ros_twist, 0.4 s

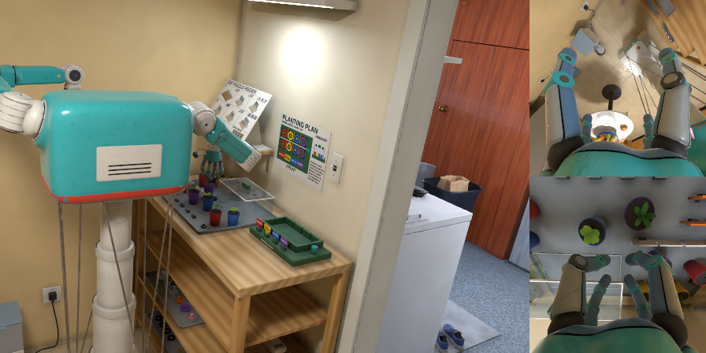R 381 -536 147, -1 0 -100, 71 -70 -1, 31, tips 0 -23 123, 23 0 123, 0 22 123, -23 0 123. L 416 51 365, 0 0 -100, 0 -100 0, 126, tips 0 73 123, 73 0 123, 0 -73 123, -73 0 123. Base. Camera -1435 420 872, 78 -54 -32, -53 -84 12

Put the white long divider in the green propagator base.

right_twist: {linear: {x: 0.031, y: 0.006, z: -0.019}, angular: {x: 0.00, y: 0.00, z: 0.00}}
right_gripper: {position: 0.031}
right_thumb: {thumb_x: 0.000, thumb_y: 0.000, thumb_z: 0.000}
right_index: {index_x: 0.000, index_y: 0.000, index_z: 0.000}
right_middle: {middle_x: 0.000, middle_y: 0.000, middle_z: 0.000}
right_ring: {ring_x: 0.000, ring_y: 0.000, ring_z: 0.000}
left_twist: {linear: {x: 0.001, y: 0.000, z: 0.000}, angular: {x: 0.00, y: 0.00, z: 0.00}}
left_gripper: {position: 0.126}
left_thumb: {thumb_x: 0.000, thumb_y: 0.000, thumb_z: 0.000}
left_index: {index_x: 0.000, index_y: 0.000, index_z: 0.000}
left_middle: {middle_x: 0.000, middle_y: 0.000, middle_z: 0.000}
left_ring: {ring_x: 0.000, ring_y: 0.000, ring_z: 0.000}
cmd_vel: {linear: {x: 0.000, y: 0.000}, angular: {z: 0.000}}
